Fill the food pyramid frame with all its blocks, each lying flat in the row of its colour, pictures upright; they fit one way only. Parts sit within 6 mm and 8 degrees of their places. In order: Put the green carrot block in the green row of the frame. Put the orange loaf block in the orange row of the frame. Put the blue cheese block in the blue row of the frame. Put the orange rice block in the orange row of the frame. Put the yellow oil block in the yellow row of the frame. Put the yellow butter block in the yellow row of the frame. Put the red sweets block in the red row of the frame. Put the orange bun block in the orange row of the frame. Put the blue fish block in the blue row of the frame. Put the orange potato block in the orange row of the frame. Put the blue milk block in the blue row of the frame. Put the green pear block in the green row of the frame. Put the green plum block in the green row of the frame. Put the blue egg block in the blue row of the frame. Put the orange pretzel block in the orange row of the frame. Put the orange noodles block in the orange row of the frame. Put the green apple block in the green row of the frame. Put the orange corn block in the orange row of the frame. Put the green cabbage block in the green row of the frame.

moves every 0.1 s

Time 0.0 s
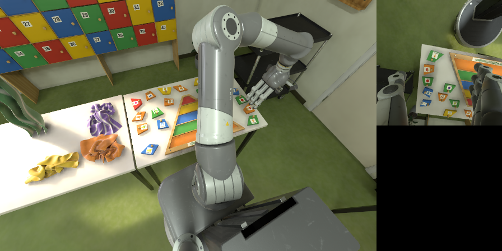C558 R601657392500600500411500455152t500408676i530590678m500590678r470590678e517556351

hold
R500497500
R500490500e500491500
R500482500e500482500
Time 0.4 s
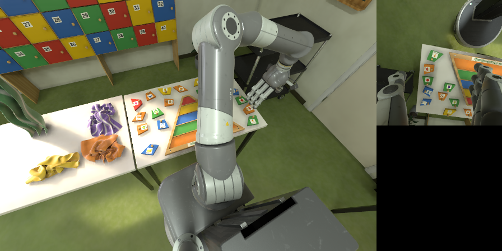C558 R601656392500600500411500455152t500408676i530590678m500590678r470590678e517557351

R500477500e500478500
R500478499e500479500
R500481500e500480500
R500488500e501485501
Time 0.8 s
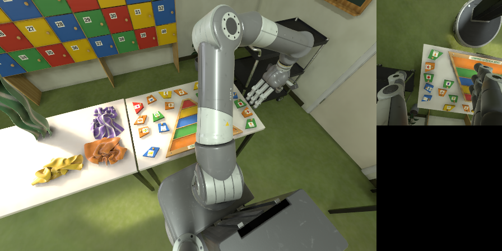C558 R601656392500600500411500455152t500408676i530590678m500590678r470590678e517555351

hold
hold
hold
hold
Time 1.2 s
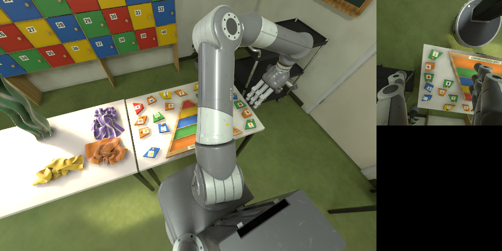C558 R601657392500600500411500455152t500408676i530590678m500590678r470590678e517555351

hold
B500500497
B500500486
B500500471
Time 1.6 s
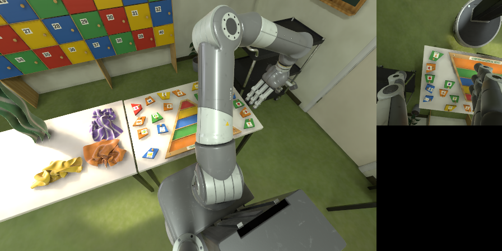C558 R601657392500600500411500455152t500408676i530590678m500590678r470590678e516555351

R502500499 B500500456
B500500444
R501500499 B500500435
R501500499 B500500431
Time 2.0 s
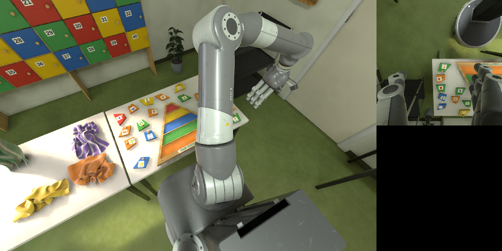C558 R602657392500600500411500455152t500408676i530590678m500590678r470590678e515555351

B500500432
B500500436
B500500444
B500500456
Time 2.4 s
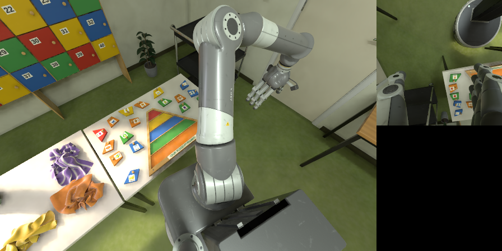C558 R602657392500600500411500455152t500408676i530590678m500590678r470590678e516555351

R499500501 B500500470
R498500501 B500500486
R497499501 B507500497
R498499500 B522500501
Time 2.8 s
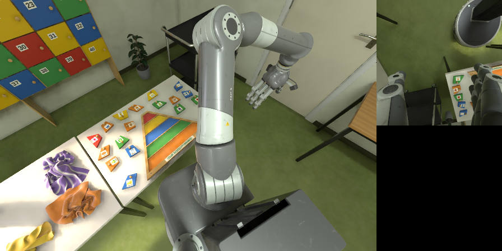C558 R601656392500600501411500455152t500408676i530590678m500590678r470590678e517555351

B537500501
B546500501
B546500501
B537500501
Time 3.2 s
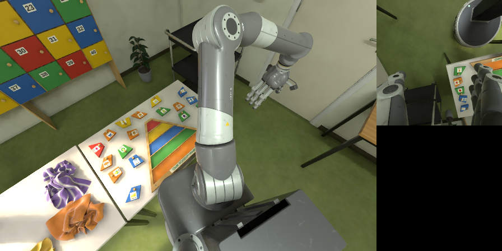C558 R601657392500600500411500455152t500408676i530590678m500590678r470590678e519555348

B522500501
hold
hold
hold
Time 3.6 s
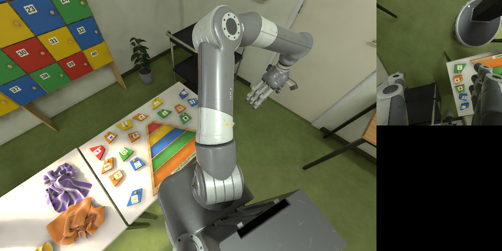C558 R601657392500600500411500455152t500408676i530590678m500590678r470590678e517555351

hold
hold
hold
hold
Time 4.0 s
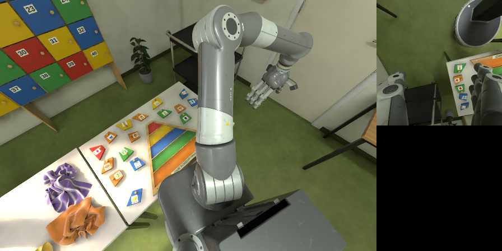C558 R601657392500600500411500455152t500408676i530590678m500590678r470590678e517555351

hold
hold
Ri500505498r500505498
Ri500516492r500516492
Ri500522488r500522488
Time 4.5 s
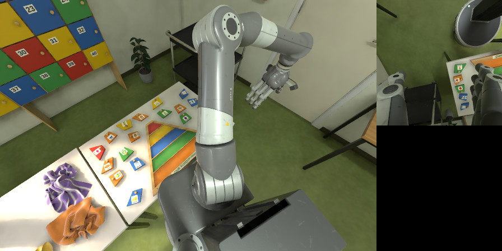C558 R601657392500600500411500455152t500408676i530596676m500590678r470596676e517555351

Ri500523486r500523486
Ri500516489r500516489
Ri500513490r500513490
Ri500509493r500509493
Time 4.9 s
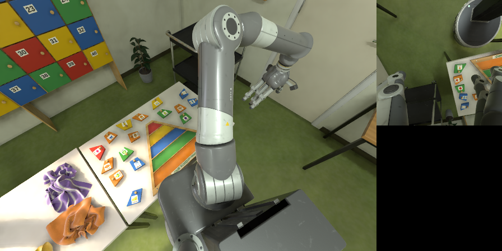C558 R601657392500600500411500455152t500407676i530619661m500590678r470619661e517555351

hold
Rt500503500m500497500
R498501500t500512500m500489500
R496504501m500489500
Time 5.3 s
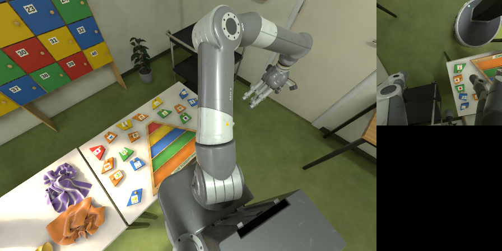C558 R601657392500600500411500455145t500415677i530625657m500582679r470625657e517555351

R490510502500499500500t500510499m500489499
R484517503500498500500t500508499m500490499
R479524503500498500500t500507500m500489500
R476529504500498500500t500507500m500488500
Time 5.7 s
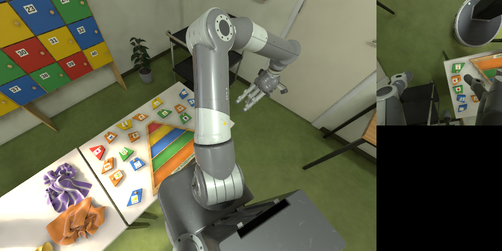C558 R593666393500600500412500452122t500424676i530625657m500569678r470625657e513557352

R476531504500498500500t500507500m500488500
R477531504500497500500t500507500m500488500
R477531504500497500500t500508500m500488500
R477531504500498500500t500508500m500488500
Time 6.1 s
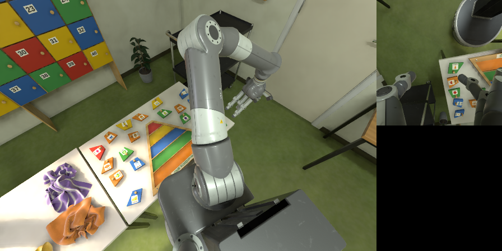C558 R583680395500600500414500449099t500432676i530625657m500554678r470625657e507562355

R477531504500498500500t500509500m500488500
R476531504501497500500t500509500m500488500
R476531504501497500500t500510499m500488500
R477531504t500510500m500488500
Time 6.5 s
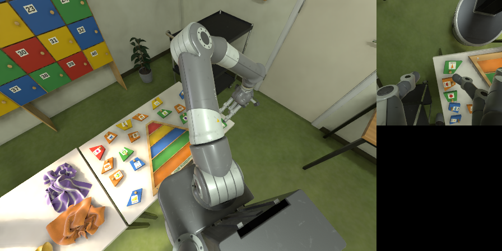C558 R572694397500600500416500446075t500442676i530625657m500540678r470625657e502568358

R477531504500498500500t500510500m500488500
R477531504500497500500t500510500m500488500
R476530504t500512500m500495500e490513504
R476527504501498500500t500512500m500495500
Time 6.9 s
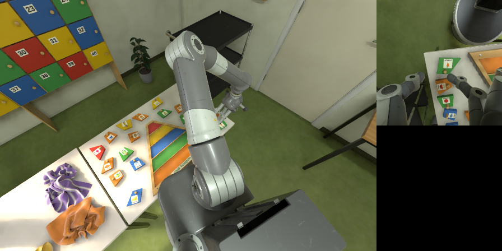C558 R562707399500600500418500443052t500454676i530625657m500529678r470625657e497575360

R479523504501497500500t500512500
R481520503t500512500m500498500
R486518502500499500500t500512500
R493516502t500504499i500499501m500492498r500499501
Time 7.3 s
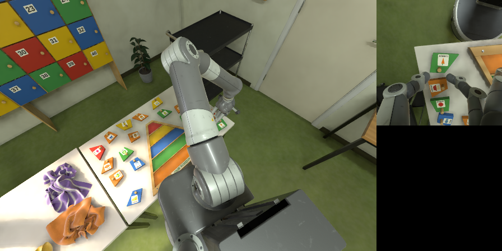C558 R555716400500600500419500441036t500468676i530625657m500527678r470625657e493580361

R498512501t500503500m500499500
R499509500t500504499m500496499
Rt500503500m500504501
R500501500i500500499r500500499
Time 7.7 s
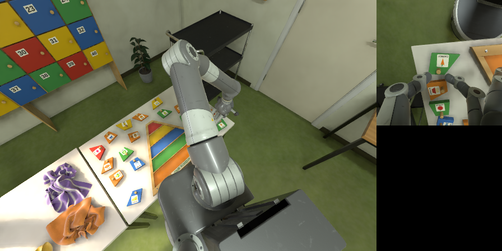C558 R555719400500600500419500441031t500470676i530624657m500524678r470624657e493583362

R501500500
Ri500501499r500501499
Rt500503500m500497500
R500504500t500505500m500495500
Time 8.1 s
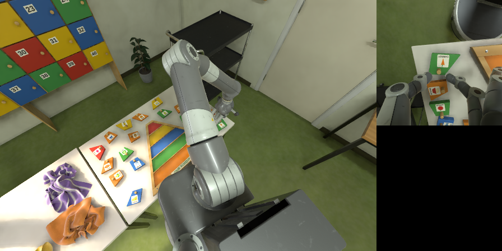C558 R555720400500600500419500441030t500472676i530622659m500525678r470622659e493583363

R500509500m500495500
R500513500t500505500m500495500
R500514500t500505500m500495500
R500512500m500495500
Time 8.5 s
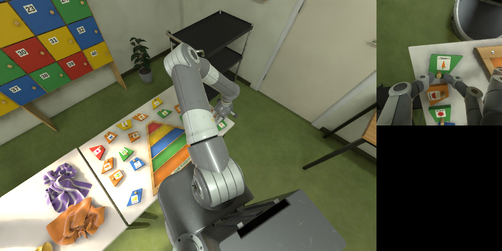C558 R555725400500600500419500441018t500478676i530623659m500519678r470623659e494587364

R500507500t500504500m500495500
Rt500504500m500495500
R500500500t500504500m500495500
Rt500504500m500495500
Rt500506498i500501499m500490496r500501499
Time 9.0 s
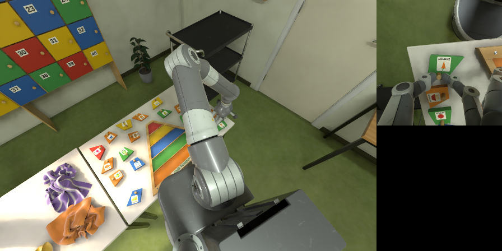C558 R555726400500600500419500441010t500481676i530623659m500514679r470623659e494588365

Rt500513494i500497502m500478489r500497502
Rt500521490i500493505m500468482r500493505
Ri500492506r500492506
R500494500i500494504m500468483r500494504
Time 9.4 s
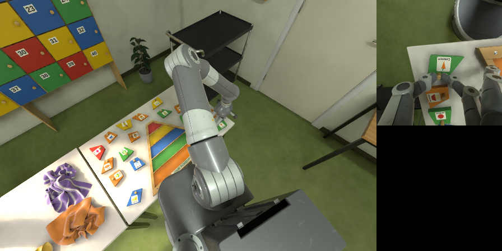C558 R555726400500600500419500441007t500483675i530610669m500513678r470610669e494588365

R500486500t500520491i500498502r500498502
R500477500500499500500
R500473499500497500500i500502499r500502499
R500475500500489500500
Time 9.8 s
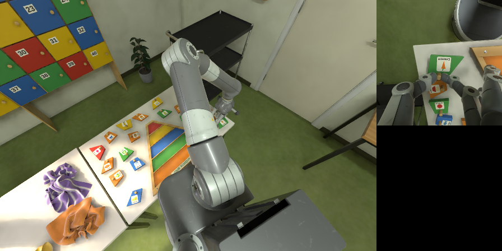C558 R555716400500600501422500438007t500483675i530609669m500513678r470609669e493581362

R500481500499478500500
R500490500499464500500
R500497499500453500500
R496500497500448500500
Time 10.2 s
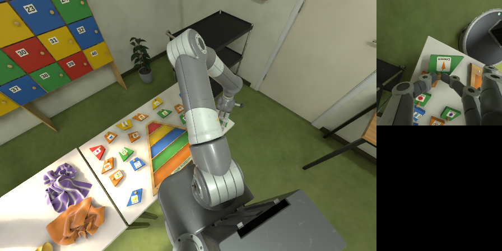C558 R555713400500600500470500404007t500483675i530607671m500513678r470607671e498573359

R491500494500447500500e521479493
R483499489500447500500e518476490
R476499484500447500500e513476488
R468500479500447500500e510476486
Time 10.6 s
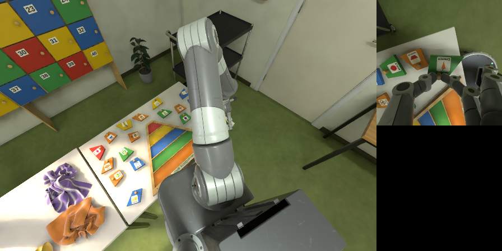C558 R546713395500600500550500413007t500483675i530607671m500513678r470607671e506563355

R464500476500447500500e509477485
R463499475500447500500e508479485
R462500475499446500500e507482486
R462500475499446500500e505486488
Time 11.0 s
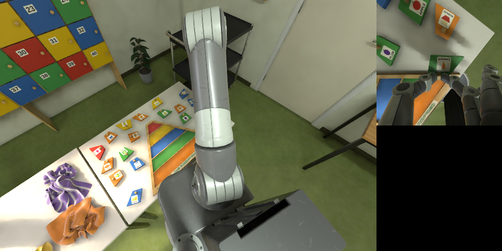C558 R529713384501600501598500479007t500483675i530607671m500513678r470607671e509554349

R462500475499447501500
R462500475499448501500
R463500474499447500500
R462500475500447500500
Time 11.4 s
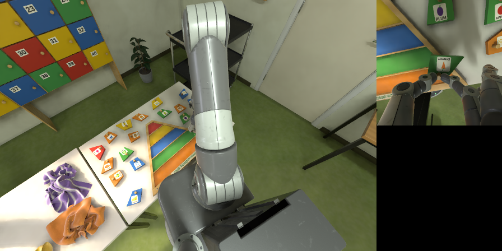C558 R513713372501600500582499558007t500483675i530607671m500513678r470607671e509549344

R462500475499447501500
R462500475499447501500
R462500474500447501500
R462500474500447500500
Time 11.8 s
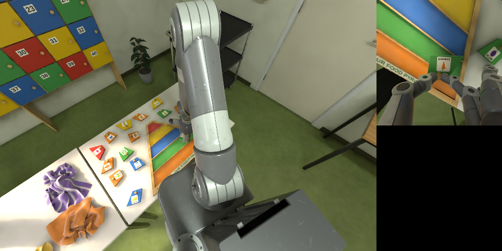C558 R496713361500600500513500599007t500483675i530607671m500513678r470607671e503547341

R463500475500448500500
R463500475499448500500
R462500476499447500500
R462500475500447500500
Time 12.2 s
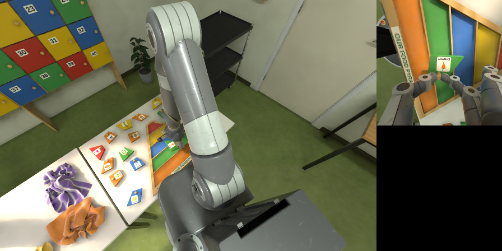C558 R479713350500600500436500577007t500483675i530607671m500513678r470607671e491547336

R463500475500447500500
R463499475500447500500
R463499475500447500500
R464500476500447500500
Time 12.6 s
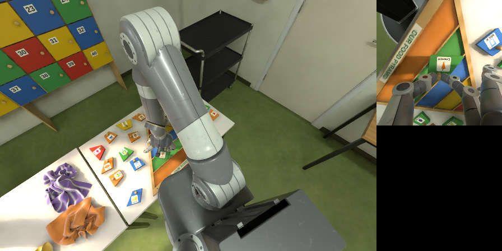C558 R463713339500600500400500504007t500483675i530607671m500513678r470607671e480546329

R465501477500447500500
R472501481499451500500
R479503486499457500500
R487509492500470501500
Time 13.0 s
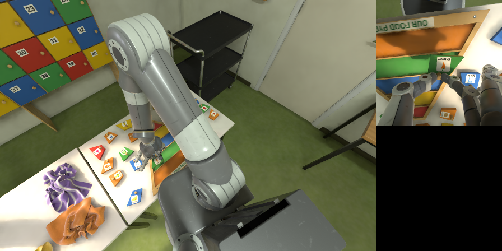C558 R451714332500600500422500438007t500483675i530607671m500513678r470607671e474548326

R493515496500484501500
R497516498500494500500
R500513500
R501507500
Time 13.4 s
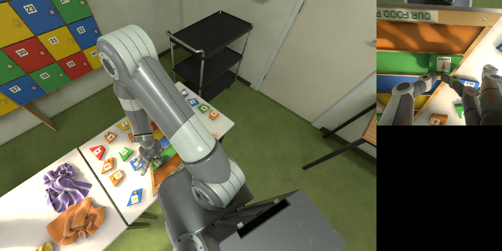C558 R450720331500600500428500431007t500483675i530607671m500513678r470607671e467553326

hold
hold
R501499500500499500500
R500500501499499501500
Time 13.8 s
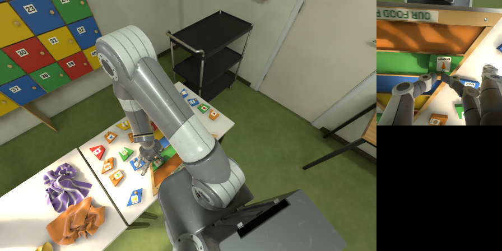C558 R451720331500600500428500430007t500483675i530607671m500513678r470607671e466554326

R499500501498499502500
R499502501
R500504500499500501500
R500505499
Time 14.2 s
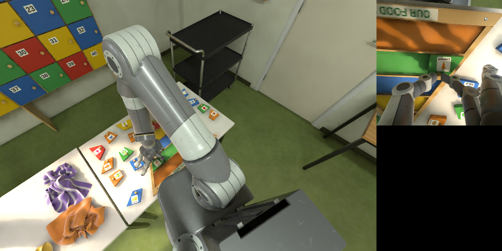C558 R450722331498600498429497430007t500483675i530607671m500513678r470607671e468555329

R501505500
R500505500
R499505499
R499504499
